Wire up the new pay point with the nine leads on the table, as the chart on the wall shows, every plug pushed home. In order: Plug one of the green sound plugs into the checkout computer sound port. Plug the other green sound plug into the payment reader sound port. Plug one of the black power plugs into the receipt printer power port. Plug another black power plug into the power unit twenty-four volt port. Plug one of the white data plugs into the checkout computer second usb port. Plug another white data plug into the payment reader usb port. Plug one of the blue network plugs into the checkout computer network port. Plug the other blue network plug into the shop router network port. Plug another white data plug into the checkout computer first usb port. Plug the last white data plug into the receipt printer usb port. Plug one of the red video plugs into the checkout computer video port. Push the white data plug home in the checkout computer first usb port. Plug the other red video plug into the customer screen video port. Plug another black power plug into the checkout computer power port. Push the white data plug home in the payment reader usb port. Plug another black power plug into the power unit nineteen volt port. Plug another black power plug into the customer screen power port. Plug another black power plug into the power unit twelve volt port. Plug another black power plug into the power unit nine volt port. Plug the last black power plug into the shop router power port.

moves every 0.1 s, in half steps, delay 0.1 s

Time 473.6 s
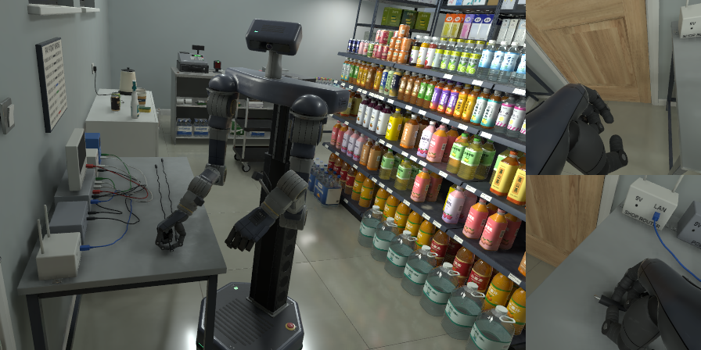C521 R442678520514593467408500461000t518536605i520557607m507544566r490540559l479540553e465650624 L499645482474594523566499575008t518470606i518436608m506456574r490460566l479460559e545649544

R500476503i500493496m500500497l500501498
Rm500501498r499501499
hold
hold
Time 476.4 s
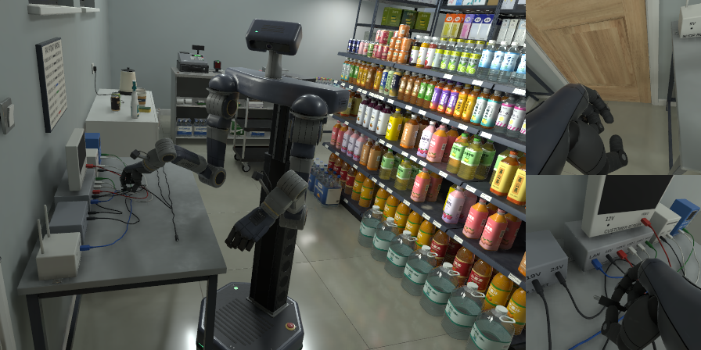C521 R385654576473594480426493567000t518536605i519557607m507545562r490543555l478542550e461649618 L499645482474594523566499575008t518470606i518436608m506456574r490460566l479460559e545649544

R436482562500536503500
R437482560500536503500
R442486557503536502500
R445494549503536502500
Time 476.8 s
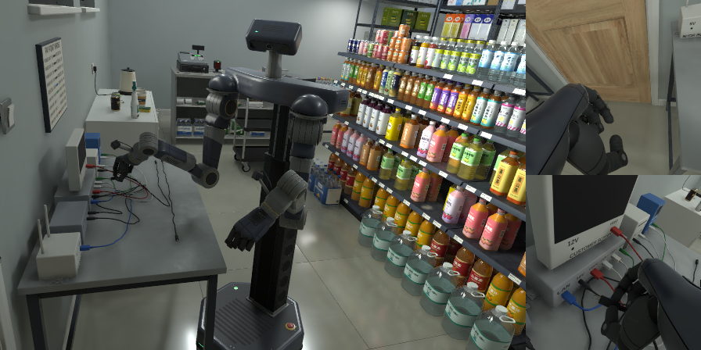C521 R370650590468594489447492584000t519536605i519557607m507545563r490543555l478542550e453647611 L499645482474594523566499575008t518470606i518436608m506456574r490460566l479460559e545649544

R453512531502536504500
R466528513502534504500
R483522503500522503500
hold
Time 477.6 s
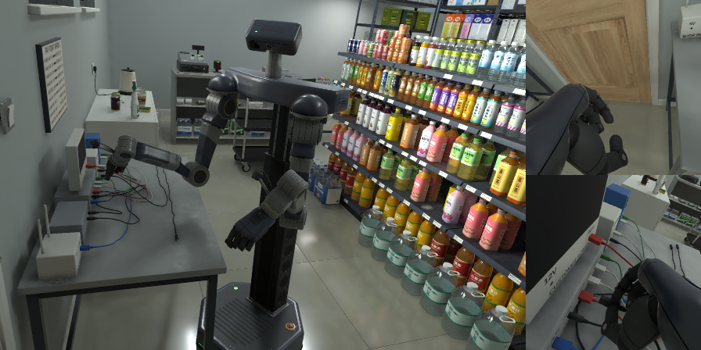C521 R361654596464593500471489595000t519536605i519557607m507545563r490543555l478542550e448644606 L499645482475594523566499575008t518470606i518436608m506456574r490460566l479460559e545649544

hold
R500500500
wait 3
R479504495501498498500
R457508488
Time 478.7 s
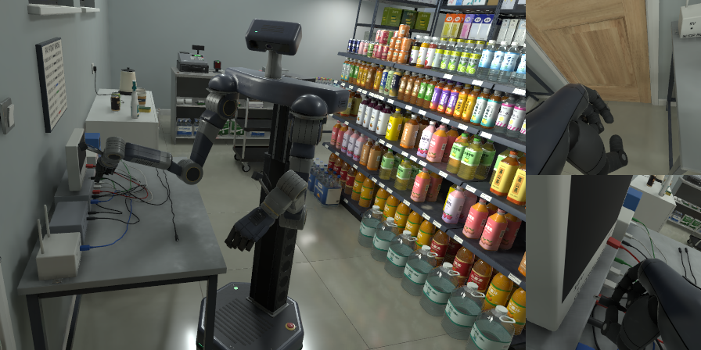C521 R350656592466594499469490594000t519536605i519557607m507545563r490543555l478542550e440639602 L498645482475594523566499575008t518470606i518436608m506456574r490460566l479460559e545649544

R490498497500500500500t501507497i501493497m500500499
hold
hold
Rt501509496i502491496
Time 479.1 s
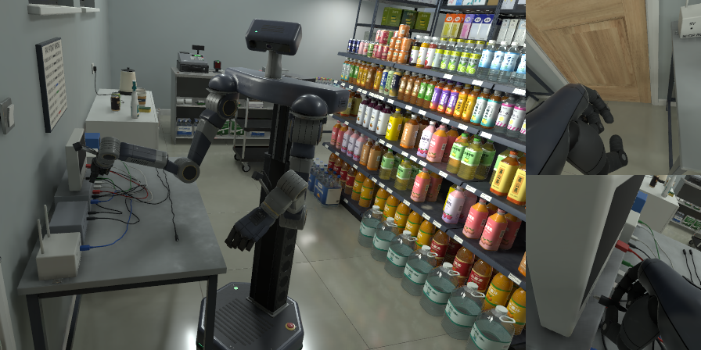C521 R348656591466594499469490594000t519536605i519557608m507545562r490543555l478542550e439639601 L499645482475594523566499575008t518470606i518436608m506456574r490460566l479460559e545649544

hold
hold
R499498502500498500500
R496498502
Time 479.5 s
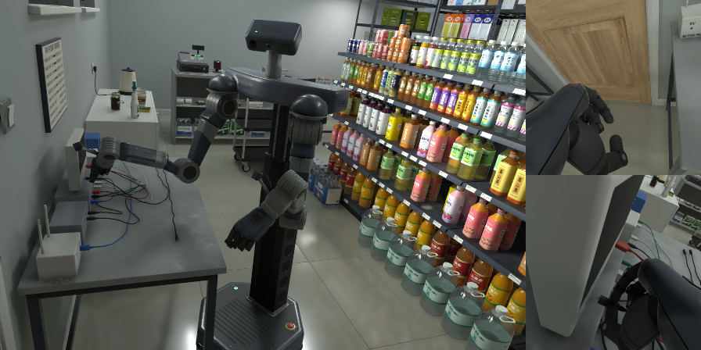C521 R348656591466594499469490594000t519536606i520556608m507545562r490543555l478542550e439639601 L499645482475594523566499575008t518470606i518436608m506456574r490460566l479460559e545649544

R494498501
R496500499
R496500499
R496498499
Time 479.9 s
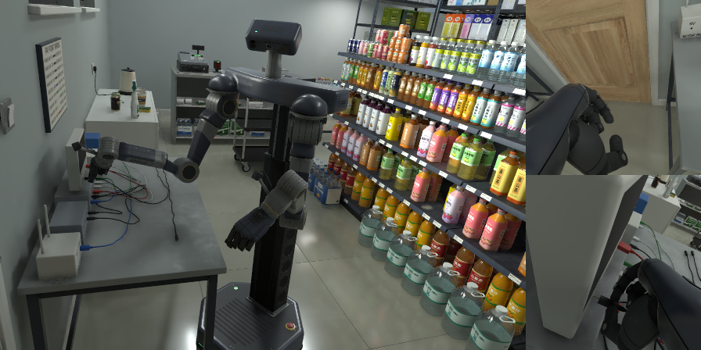C521 R346656591466594499468490594000t519536606i520556608m507545562r490543555l478542550e438638601 L499645482475594523566499575008t518470606i518436608m506456574r490460566l479460559e545649544

R494498498
R492498497t501511494i501489493m500500501
R492498497t502513493i502487492
R492498497t503515492i503486491
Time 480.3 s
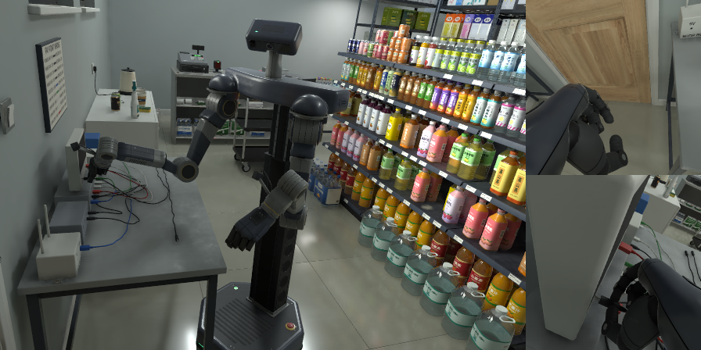C521 R345656591466594499468490594000t518536606i519556608m507545562r490543555l478542550e437637600 L499645482474594523566499575008t518470606i518436608m506456574r490460566l479460559e545649544

Rt504517491i504485490
Rt504518489i504483488
Rt504519488i504482487
hold
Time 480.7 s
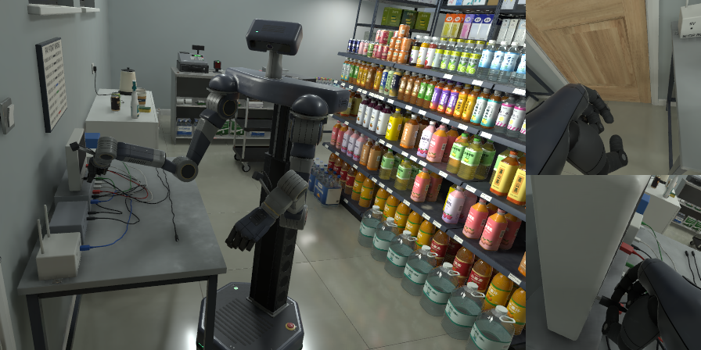C521 R345656591466594499468490594000t518536606i519556608m507545563r490543555l478542550e437637600 L499645482474594523566499575008t518470606i518436608m506456574r490460566l479460559e545649544

R494498498t505526482i506476481r500500501l500500501
R491498496t505527480i506475479
R489496495t506528479i507474478
R486496495499498502500
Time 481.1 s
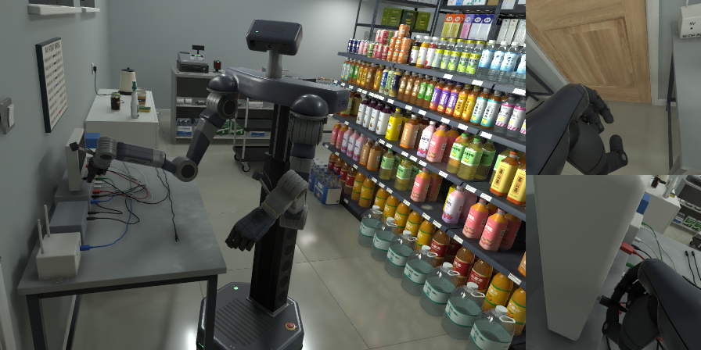C521 R345656591467594499469490594000t517537606i518557608m507545563r490543556l478542551e436637600 L499645482474594523566499575008t518470606i518436608m506456574r490460566l479460559e545649544

R485496494
R483496493
R480496493t505527478
R482496494i507473477
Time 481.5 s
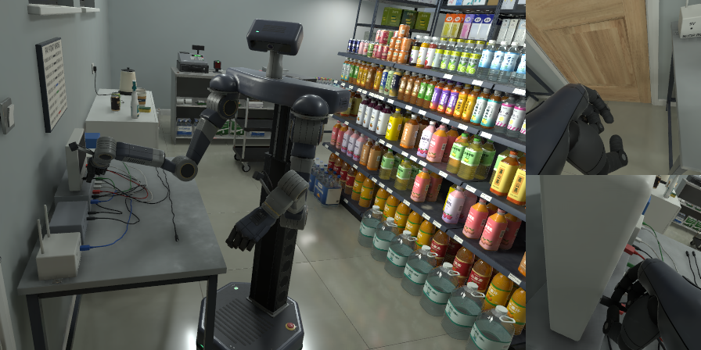C521 R344656590466594499468490594000t517537606i518557608m507545563r490543556l478542551e436636599 L499645482474594523566499575008t518470606i518436608m506456574r490460566l479460559e545649544

R484496496
hold
hold
hold
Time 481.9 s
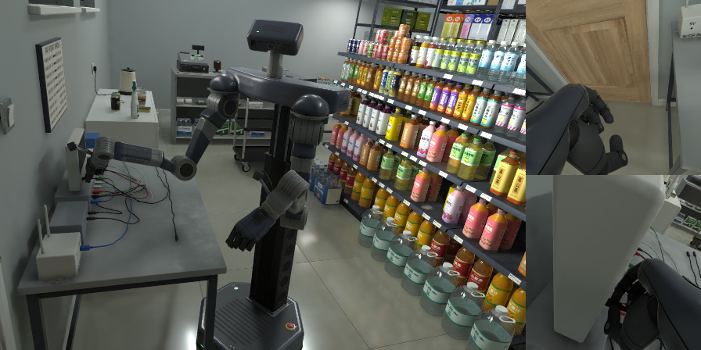C521 R343656590466594499468490594000t516538605i518557608m507545563r490543556l478542551e435636599 L499645482474594523566499575008t518470606i518436608m506456574r490460566l479460559e545649544

R494498498
R503498502
R505498504
R508498503
hold
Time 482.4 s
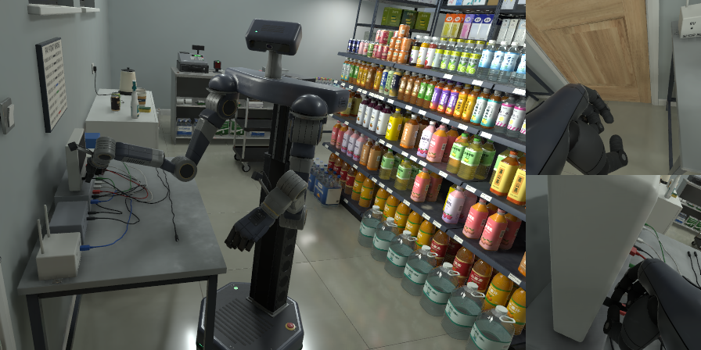C521 R344656590466594499468490594000t517538606i518557608m507545563r490543556l478542551e436637600 L498645482475594523566499575008t518470606i518436608m506456574r490460566l479460559e544649544

Rt504524482i506475481m500500499r499501499l501500499
Rt503522484i505477483
Rt504525481i506475480
Rt505527478i507473477
R498498499m500500501
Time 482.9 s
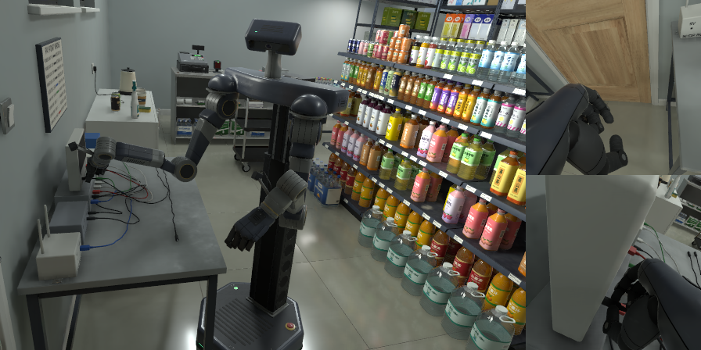C521 R344656590466594499468490594000t517537606i519557608m507545562r489544556l478542550e436637600 L498645482475594523566499575008t518470606i518436608m506456574r490460566l479460559e545649544

R494498498t503522485i505478484
R493496500t501508496i502491496m499500500
Rt500499500i500501500m500500499
Rt501498500i500502500
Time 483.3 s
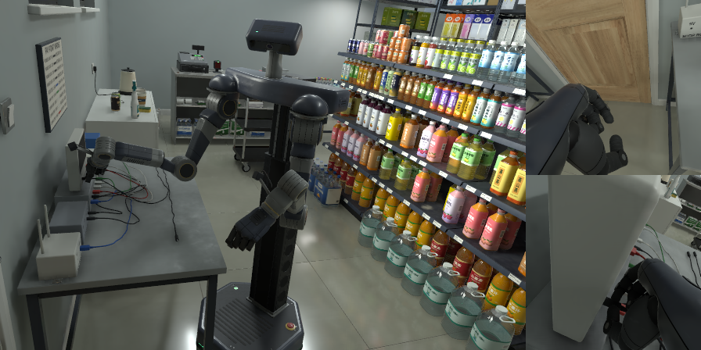C521 R344656590466594499468490594000t516537606i519557609m506545562r489544556l478542550e436636599 L499645482474594523566499575008t518470606i518436608m506456574r490460566l479460559e545649544

Rt501497500i499503500
Rt501496500i500504500
R502500501t500492500i499507499m500499505r500498504l501498502
Rt500495500i499505499m500499506r501497506l501498505
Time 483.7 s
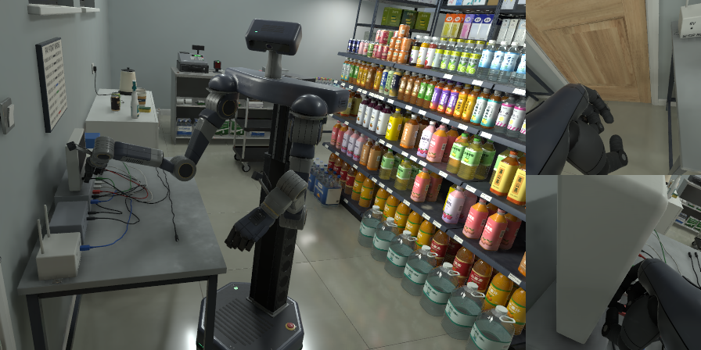C521 R342656590466594499468490594005t517533606i518561609m507545562r489544556l478542550e435636599 L498645482475594523566499575008t518470606i518436608m506456574r490460566l479460559e545649544

Rm500499506r501496505l501497505
Rm500500506r500499505l500499505
R502498501i500499500m499500506r500500504
R506486502l500500503
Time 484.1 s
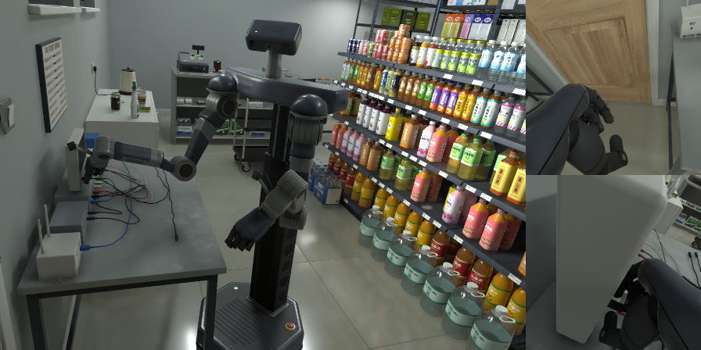C521 R343656590466594499468490594011t517529606i517565608m507544570r490540563l479539556e435636599 L499645482475594523566499575008t518470606i518436608m506456574r490460566l479460559e545649544

R514470505m500500503r500500502
R523464509r500500502l500500502
R529468511
R520480507
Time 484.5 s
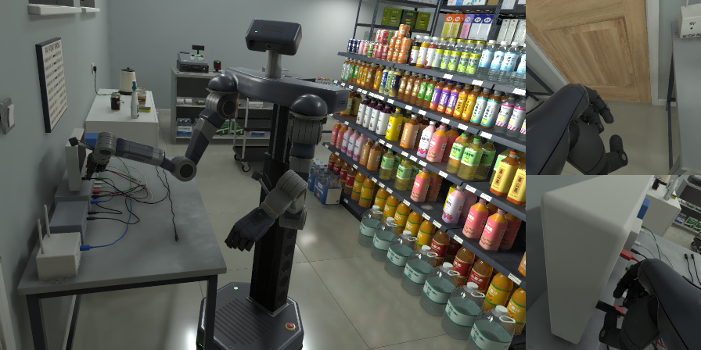C521 R346650591466594498468490594010t517529606i517565608m506544574r490540566l478539559e437637599 L499645482475594523566499575008t518470606i518436608m506456574r490460566l479460559e545649544

hold
hold
hold
R520488507500496500500
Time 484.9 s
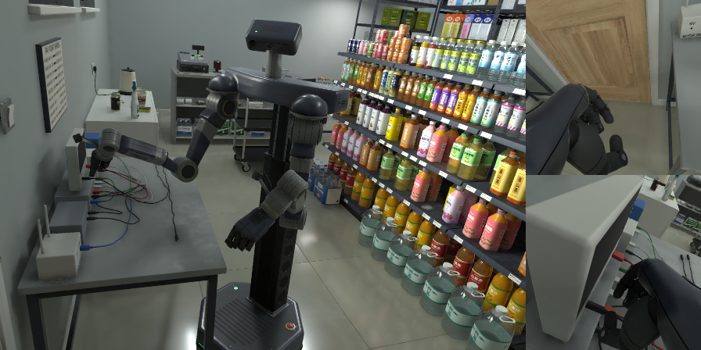C521 R348648591466594499468490594010t517529606i517565608m507544574r490540566l478539560e437637599 L499645482475594523566499575008t518470606i518436608m506456574r490460566l479460559e545649544

R539478511498492499500
R541482505498482499500
R536490499501472498500
R531496495501466498500
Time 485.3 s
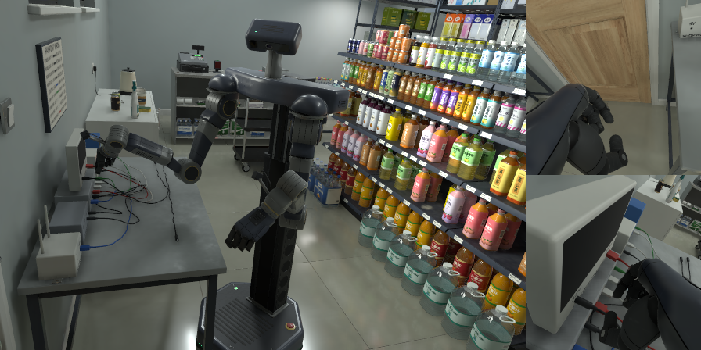C521 R355645592467594495458490590010t517529606i517565608m507544574r490540566l478539560e443641603 L499645482475594523566499575008t518470606i518436608m506456574r490460566l479460559e545649544

R527498493498464499500
R527500493500464497500
R529498494500464497500
R529498494498464499500
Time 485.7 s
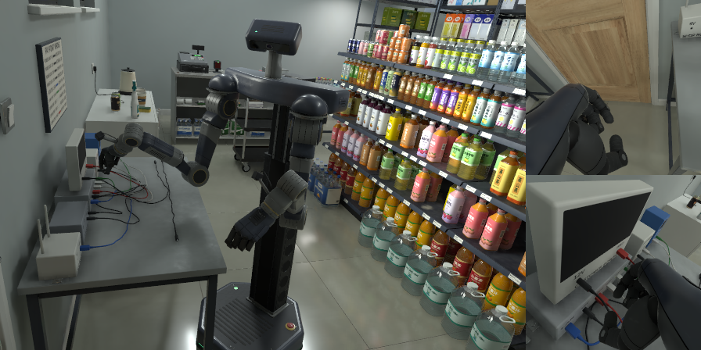C521 R361645590471595486435491576010t517529606i517565608m507544574r490540566l478539560e449645610 L499645482475594523566499575008t518470606i518436608m506456574r490460566l479460559e545649544

R527498493498464499500
R527498493500464497500
R527498493498464496500
R529498491498464499500
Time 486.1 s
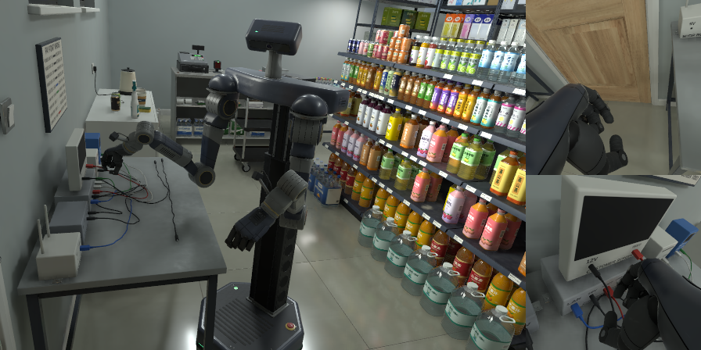C521 R367645587478595478417493555010t517529606i517565608m507544574r490540566l478539560e455648615 L499645482475594523566499575008t518470606i518436608m506456574r490460566l479460559e545649544

R527498490498464499500
R525498489500466497500
R524500488500466497500
R525498486498464499500
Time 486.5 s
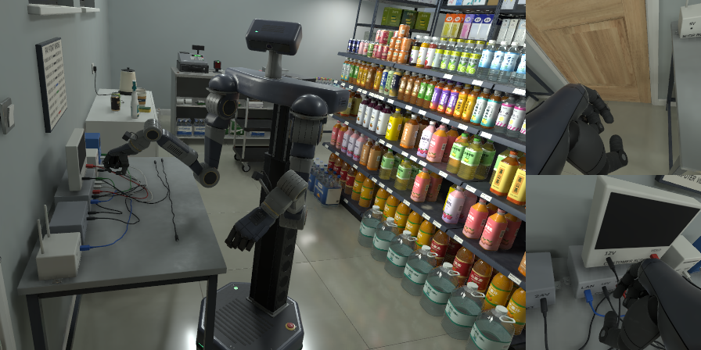C521 R373644585486595473405494531010t517529606i518565608m507544574r490540566l478539560e458649619 L499645482475594523566499575008t518470606i518436608m506456574r490460566l479460559e545649544

R525498486497464498500
R525498486498464496500
R525498486500464497500
R525498486498464499500
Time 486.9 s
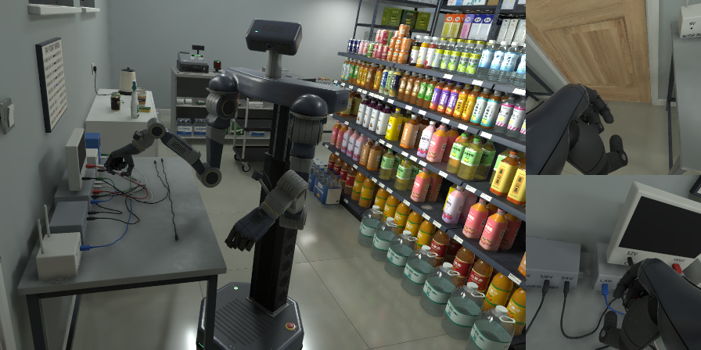C521 R379644581496595469400497504010t517529606i518565608m507544574r490540566l478539560e460649621 L499645482475594523566499575008t518470606i518436608m506456574r490460566l479460559e545649544

R525498486498464499500
R525498486500464497500
R524498488500464497500
R525498489500464497500
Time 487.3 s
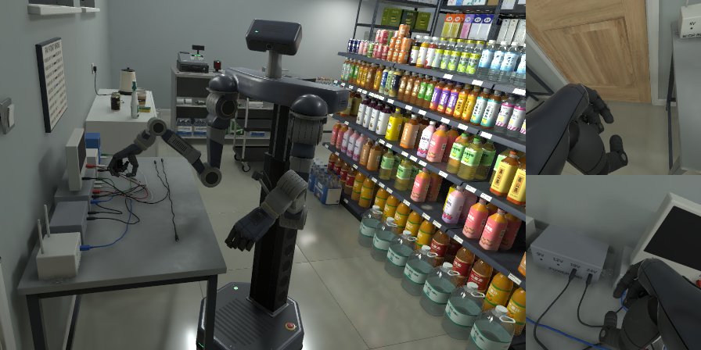C521 R384644577505595469403498476010t517529606i518565608m507544574r490540566l478539560e459649621 L499645482475594523566499575008t518470606i518436608m506456574r490460566l479460559e545649544

R527498487498464499500
R527498487497464498500
R527498487498464496500
R525498489500464497500
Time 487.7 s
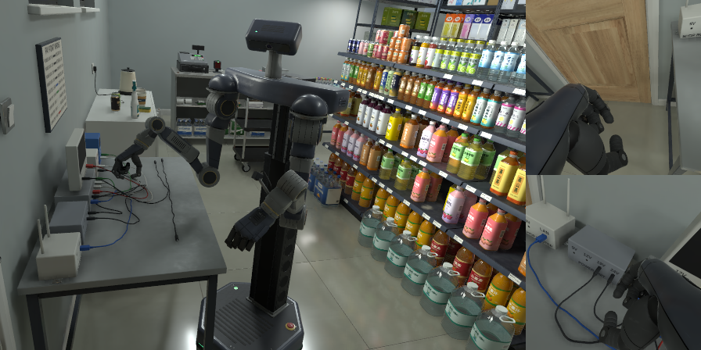C521 R390644574515594471413499451010t517529606i517565608m507544574r490540566l478539560e457649620 L499645482475594523566499575008t518470606i518436608m506456574r490460566l479460559e545649544

R525498489498464499500
R527500487500464497500
R525498489500466497500
R516498494498480499500
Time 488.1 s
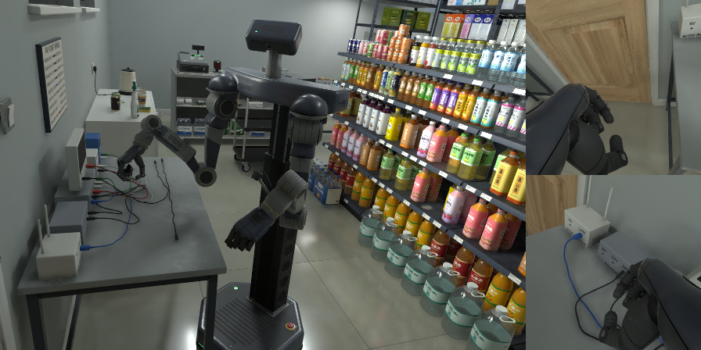C521 R396644571524594476430500429010t517529606i517565608m507544574r490540566l478539560e454648619 L499645482475594523566499575008t518470606i518436608m506456574r490460566l479460559e545649544

hold
hold
R502498501500500500500
hold
B500497496
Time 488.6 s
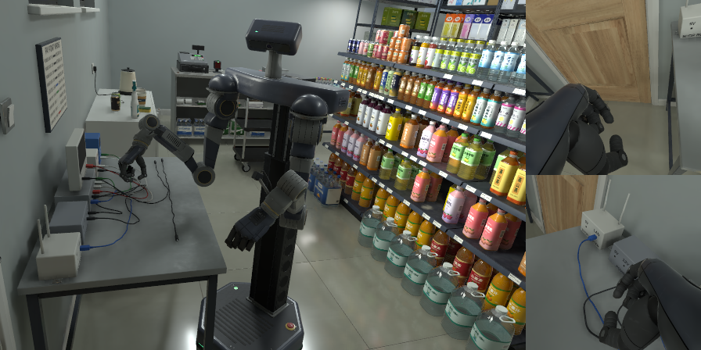C521 R398644571526594477434500425010t517529606i517565608m507544574r490540566l478539560e454648619 L499645482475594523566499575008t518470606i518436608m506456574r490460566l479460559e545649544

B499492487
B499487478
B498482469
B497477461
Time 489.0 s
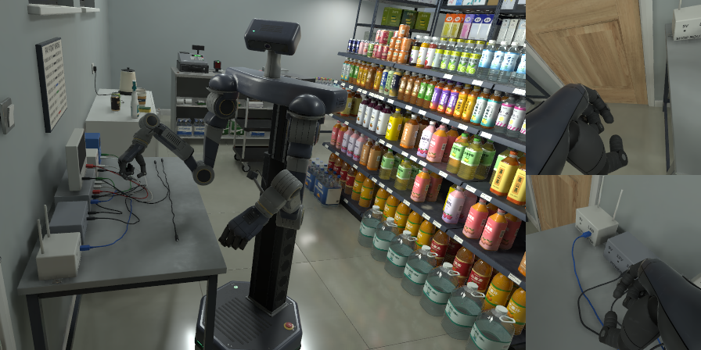C521 R394643579524594476431500428010t517529606i518565608m507544574r490540566l478539560e451648627 L490645486475594524569499572008t518470606i518436608m506456574r490460566l479460559e537649546

B497472453
B496468446
B495464440
B495461434
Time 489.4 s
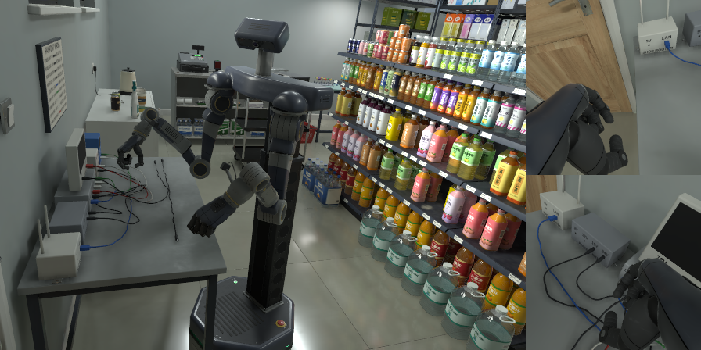C521 R382644609521594473420500439010t517529606i518565608m507544574r490540566l478539560e446648648 L463645502480594528579499561008t518470606i518436608m506456574r490460566l479460559e518649555

B495458429
B494455425
B493453422
B492453420
